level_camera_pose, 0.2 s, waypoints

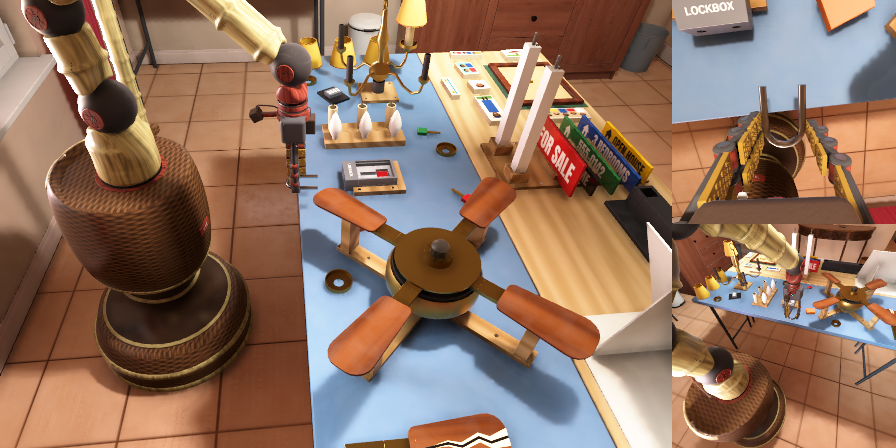R -82 695 862, -1 100 -1, 3 -1 -100, 51. Base. Camera 1530, 1 70 71, 100 -2 0
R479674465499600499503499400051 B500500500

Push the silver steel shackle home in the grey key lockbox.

R488677477500600500507500400043
